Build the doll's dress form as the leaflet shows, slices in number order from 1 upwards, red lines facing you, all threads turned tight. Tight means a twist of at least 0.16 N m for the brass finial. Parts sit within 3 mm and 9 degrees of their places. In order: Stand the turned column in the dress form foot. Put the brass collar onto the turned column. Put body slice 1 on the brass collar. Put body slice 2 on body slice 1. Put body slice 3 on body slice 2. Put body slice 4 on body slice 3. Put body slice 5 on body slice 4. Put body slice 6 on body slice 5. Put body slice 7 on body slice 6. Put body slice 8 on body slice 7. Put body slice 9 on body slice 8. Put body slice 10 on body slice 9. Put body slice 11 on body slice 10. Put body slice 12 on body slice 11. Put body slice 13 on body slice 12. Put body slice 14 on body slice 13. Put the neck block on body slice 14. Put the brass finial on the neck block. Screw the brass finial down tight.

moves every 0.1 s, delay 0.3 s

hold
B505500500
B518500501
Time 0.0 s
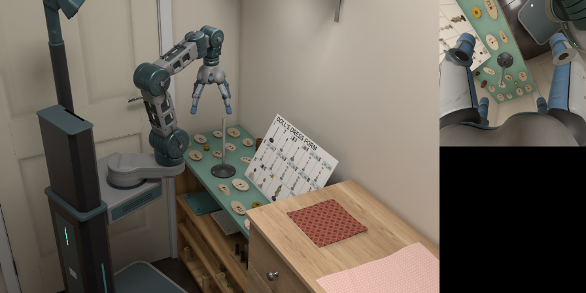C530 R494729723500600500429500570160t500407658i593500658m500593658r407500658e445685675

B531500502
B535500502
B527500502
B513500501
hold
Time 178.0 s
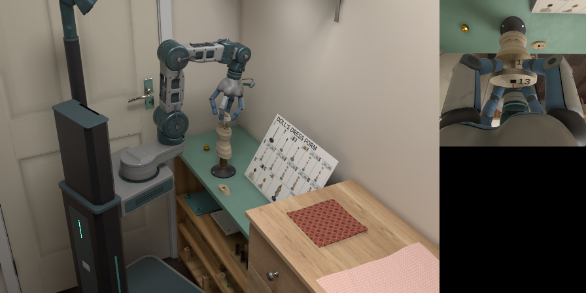C530 R507758753478597489470482406056t500464657i536500657m500539657r462500657e459683725

R500512500
R500512500
R500511500
R500509500
R500505500
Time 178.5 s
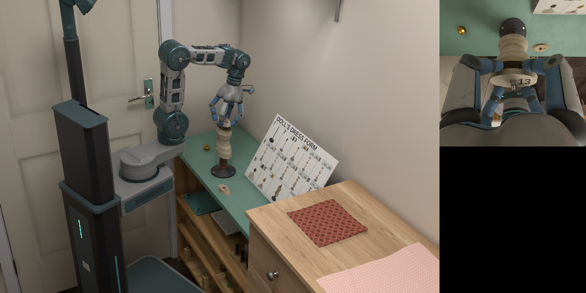C530 R507765752478597489470482406056t500464657i537500657m500539657r462500657e461683726

hold
hold
Rt500502500i495500499m499495499r505500499
Rt500501500i498500500m500498500r502500500
Rt500499500i501500500m500501500r499500500
R500499499t500497500i503500500m500503500r497500500
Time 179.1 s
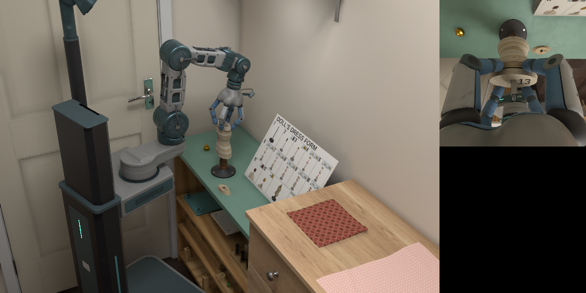C530 R507768752478597489470483406057t500463657i537500657m500539657r462500657e461683726

R501493497t500495500i504500500m500504500r495500500
R503485492r497500500
R507482478500500499500i503500500m500501500
R510484464502500497500t500499500r499500500
R508489449504499494500t500499500
R503496441505499490500t500499500i501500500e468503460
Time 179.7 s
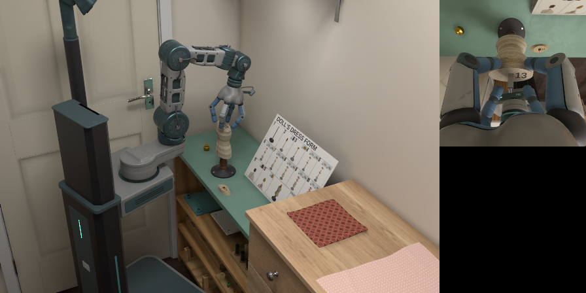C530 R508763748479597489470483406066t500458657i541500657m500543658r458500657e460682723

R496513443506499488500m500501500
R493529451506499488500
R493532468503499492500
R496526484501499496500
R498523491
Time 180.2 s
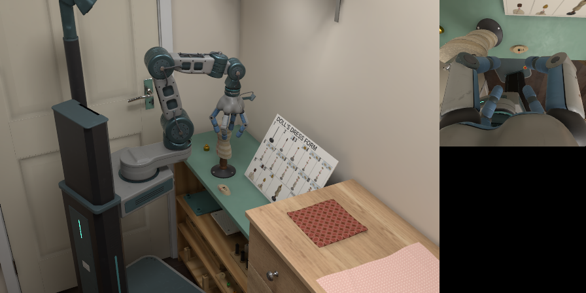C530 R510766721496600499470498405067t500457657i543500658m500543658r457500657e444685708

R498523492
R497522493500499499500e503498516
R498523495e505495536
R498523498e511493540
R497524498e515494529
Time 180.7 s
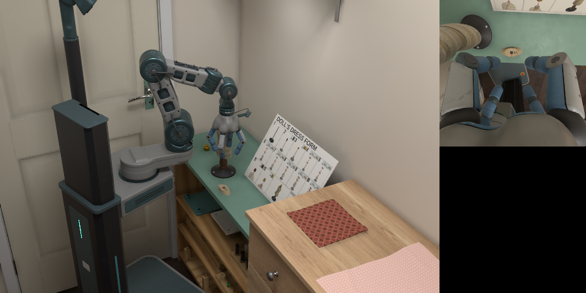C530 R508779715499600500471500404068t500457657i543500658m500544658r457500657e443685709

R498524498e517495519
R498524498e518497513
R498533501500499499500e527498509
R499547504e541502505
R499550507499499500500e545508503
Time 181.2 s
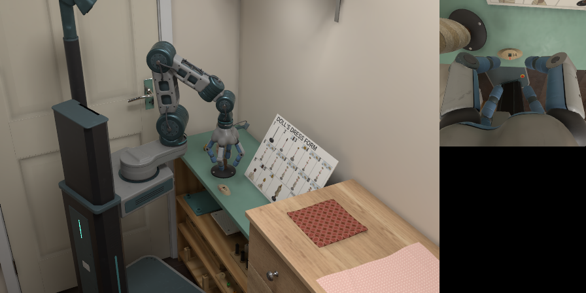C530 R507792714500600500472500404068t500457657i543500658m500544658r457500657e451682722

R499541508e535512503
R499525505e520509502
R500510502e507504502
hold
hold
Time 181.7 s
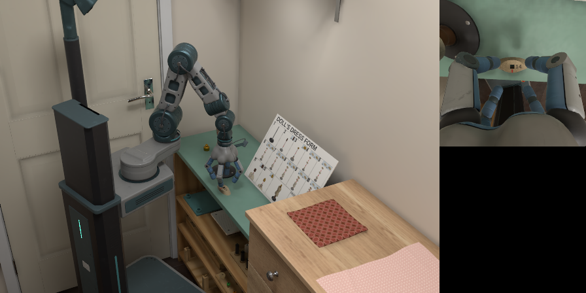C530 R506813716499600500473499404068t500457657i543500658m500544658r457500657e470686724

hold
R500506501t500505500i495500500m500495500r505500500
R501513501e510507500
R501516501t500505500i495500500m500495500r505500500e512510500
R500516500t500501500i498500500m500498500r501500500e510509500
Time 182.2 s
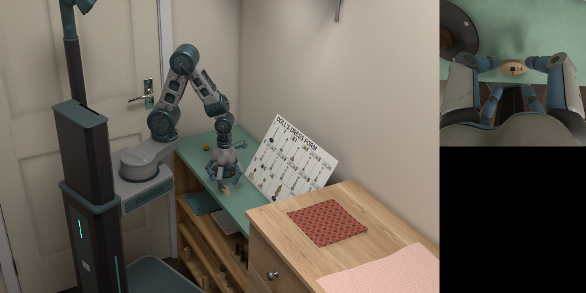C530 R507814717500600500473500404065t500458657i542500658m500543658r458500657e470687724

R500512500t500507498i488500497m500488497r511500497e508508500
R500509500t500502500i498500500m500497500r502500500e505505500
R500504500t500506498i490500497m500490497r510500497e502502500
Rt500498501i504500501m500503501r497500501e500501500
Ri504500501
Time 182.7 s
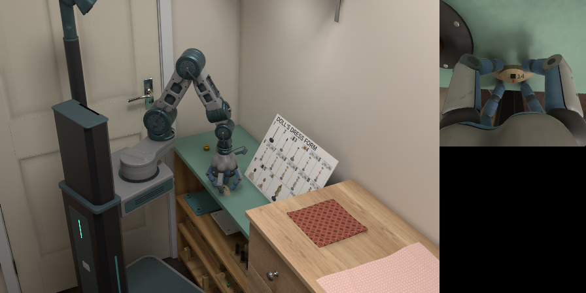C530 R507821717500600500473500404047t500466656i532500656m500533656r467500656e476691724

Rr495500502
hold
R494500497500502500500
R484500493500505500500e489499498
R478500490500506500500e483499498
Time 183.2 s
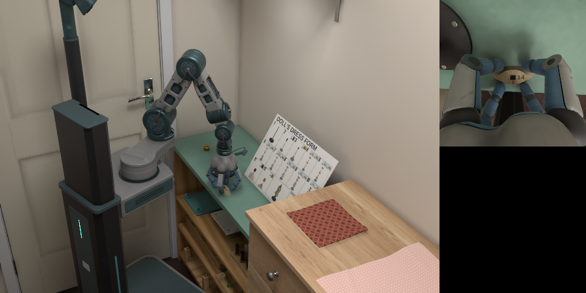C530 R507821717500600500473500404052t500464657i535500657m500535657r465500657e476691724

R479500490e483498498
R486500492500501500500e489499498
R494500496e494500499
hold
hold
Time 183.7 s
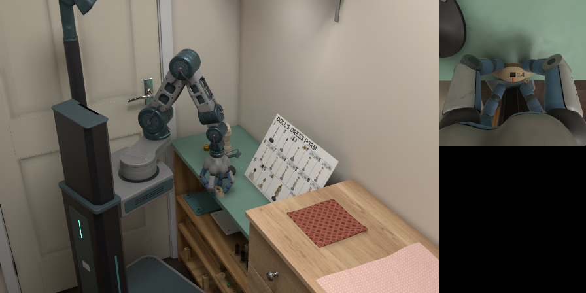C530 R498821713500600500467500406052t500464657i536500657m500535657r464500658e469691723

R500500500
Rt500494500i506500500m500507500r494500500
Rt500490500i510500500m500510500r490500500
R500500499500500499500
R501501496502500496500e493502495
R502503492504500493500e489503490
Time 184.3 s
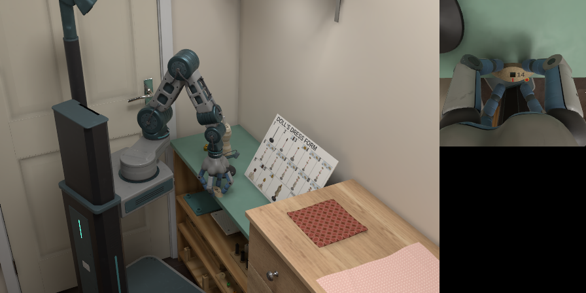C530 R498821712500600500467500406059t500461657i539500657m500539657r461500658e469691723

R503504488505500491500e489504485
R504504487505500490500e492505482
R504505488504500490500e492504483
R503504490504500491500e494505483
R502502493e495502490
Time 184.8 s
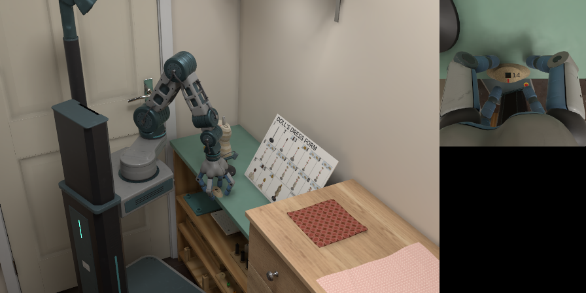C530 R499823709510599505467508406072t500454657i545500657m500545657r454500658e465693717

R501501497501501498500
hold
hold
hold
R500500500500499500500t500512500i489500500m500489500r512500500
